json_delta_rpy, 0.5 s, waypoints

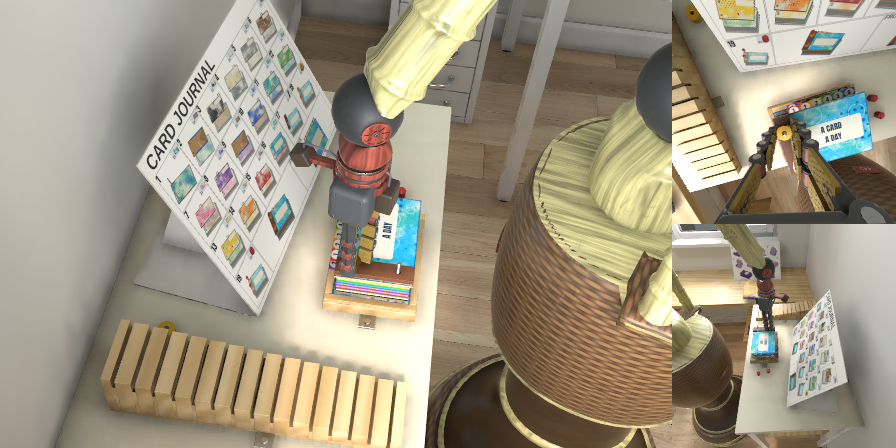R 362 242 899, 1 -1 -100, 5 -100 1, 21. Camera 99 953 1876, 24 -59 -77, -90 -43 5

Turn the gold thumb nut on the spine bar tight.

{"arm": {"position": {"x": 0.4, "y": 0.8, "z": 0.7}, "rotation": {"roll": 0.7, "pitch": -0.3, "yaw": -48.9}, "grip": 0.00}}
